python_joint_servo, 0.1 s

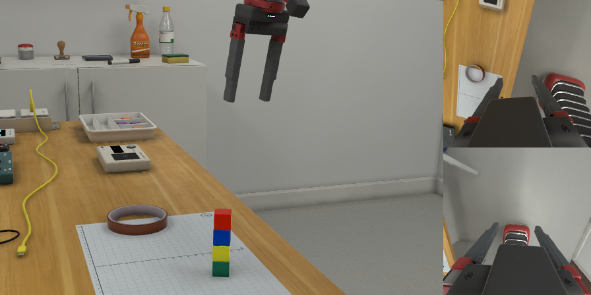R joints -20 34 0 1 0 -36 20, 692 44 371, 0 0 -100, 0 -100 0, 80. L joints 52 7 31 27 68 -37 -15, 302 575 175, 11 11 -99, 33 -94 -7, 64. Torso joints 771. Camera -611 932 327, 92 -32 -24, -32 -95 2
right.servo_j([-0.349, 0.596, 0.000, 0.020, 0.000, -0.622, 0.350])
right.gripper.move(0.080)
left.servo_j([0.902, 0.129, 0.540, 0.471, 1.185, -0.642, -0.270])
left.gripper.move(0.064)
torso.move(0.771)

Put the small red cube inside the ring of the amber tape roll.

right.servo_j([-0.350, 0.595, 0.000, 0.021, 0.000, -0.622, 0.350])
left.servo_j([1.135, 0.105, 0.533, 0.496, 1.193, -0.605, -0.214])
left.gripper.move(0.059)
